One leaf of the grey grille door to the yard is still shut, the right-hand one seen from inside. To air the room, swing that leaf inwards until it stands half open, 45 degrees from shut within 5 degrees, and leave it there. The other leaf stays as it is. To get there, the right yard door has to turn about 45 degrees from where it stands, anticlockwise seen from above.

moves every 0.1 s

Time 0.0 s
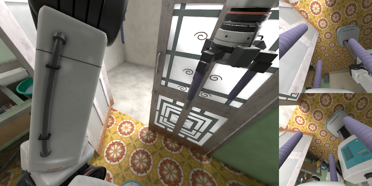C541 R553553310500600500587500450116e610508231 L469537393500600500587500450116e483499299

R500499499500500500460 L500499498
R499502503502499500460
R499505509504499500460
R498511520508498500460
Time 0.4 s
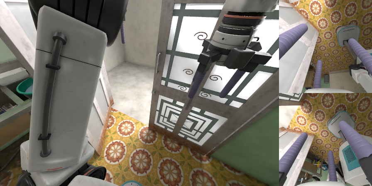C541 R553554313500600504587502451078e610509232 L469537393500600500587500450116e483499299

R497518532513495499460 L500499499
R496522540517494499500
R496523543518494499500
R496522544519494499500
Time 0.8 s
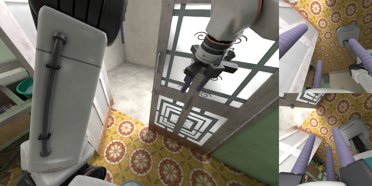C541 R552564331501596528591511461052e613514238 L469537393500600500587500450116e483499299

R495521544519493498500
R495519544519493498500
R495519544519494498500
R495519544519494498500
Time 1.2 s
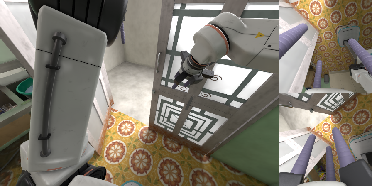C541 R549573351500585552595516473052e616520245 L469537393500600500587500450116e483499299

R496517545519493497500
R495516545519493497500
R495515544520494497500
R495514544520495497500
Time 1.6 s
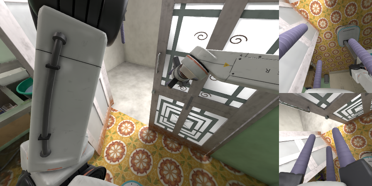C541 R547581371498568574598517487052e616527252 L469537393500600500587500450116e483499299

R495513544519495496500
R495511545519495496500e497525525
R495510546519495496500e497531527
R496509546520495495500e495534527
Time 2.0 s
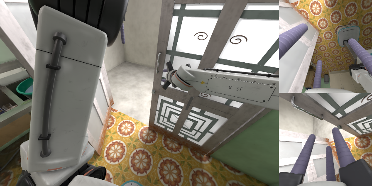C541 R545586392495546589599513499052e614537263 L469537393500600500587500450116e484499299

R496507546520496495500e493539528
R495505547520496496500e491544529
R495502549520496496500e488548529
R495501550519497496500e483552529
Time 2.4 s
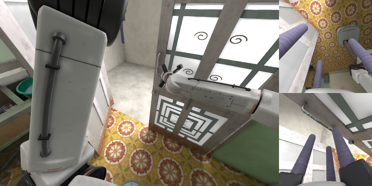C541 R543589413492520598600505507052e610554275 L469537393500600500587500450116e483499299

R495500551517498496500e477551527
R496499547513498497500e472543525
R496499541508499498500e469533521
R497498534e469524517
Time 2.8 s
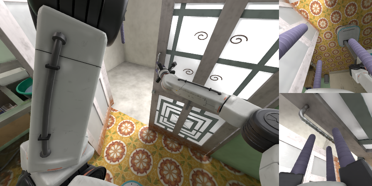C542 R541589433490506599600500510052e599570285 L469537393500600500587500450116e483499298

R498498528502500500500e470515514
R499497520
R500498513
R501499506
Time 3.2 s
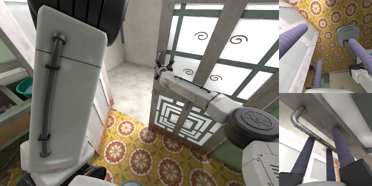C542 R540589442490505599600500510052e589574290 L469537393500600500587500450116e484499298

hold
hold
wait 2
R500498498
R501497497
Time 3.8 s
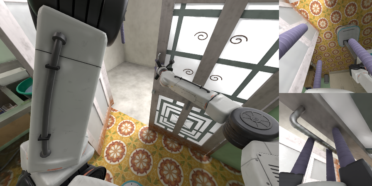C542 R540589442490505599600500510052e588575290 L469537393500600500587500450116e484499298

hold
hold
hold
R500498498501500500460
R500498498501500500460
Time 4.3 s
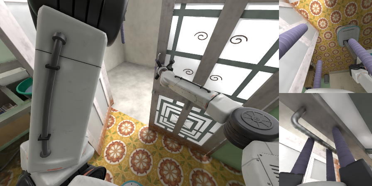C542 R540589442490504599600500510048e588575290 L469537393500600500587500450116e484499298

R500499498500500500460
R499499498500500500475
R499499498
R498499496500499500500
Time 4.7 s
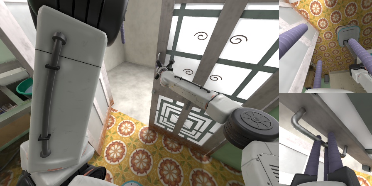C541 R540588442491504599600500509021e588575290 L469537393500600500587500450116e484499298

R496499491500498500500
R492499483500496500500
R488499474500494500500
R484499466500491500500
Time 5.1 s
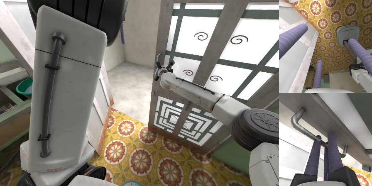C542 R537588435486504599599500514021e595573287 L469537393500600500587500450116e484499298

R481499458500489499500e531501484
R480499453500488499500e532501482
R481499451500488499500e531503481
R483499451500488499500
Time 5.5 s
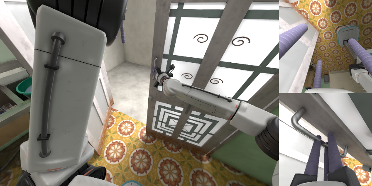C542 R529588415469504595595500531021e610573278 L469537393500600500587500450116e484499298

R484499450500488500500
R485499449500488499500
R487500448500487499500
R488500447500487499500e525506476
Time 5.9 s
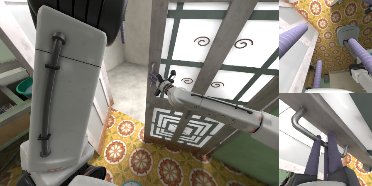C541 R522588393452504588588500548021e622573268 L469537393500600500587500450116e483499298

R490500447500488499500e524507475
R492500447500488499500e523506474
R493500446500487499500 Le500502503
R495500445500487499500
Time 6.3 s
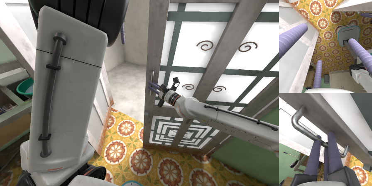C541 R518589369437504578578500563021e633577256 L469537393500600500587500450116e484499299

R496500445500488499500
R498500445500488499500
R500500445500488499500
R501500445500487500500
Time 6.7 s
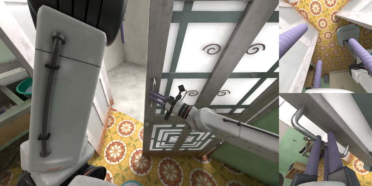C541 R518588345424505565565500576021e641578242 L469537393500600500587500450116e483499299

R503500446501487500500
R505500446501488499500
R506500446500488499500
R507500448500488499500
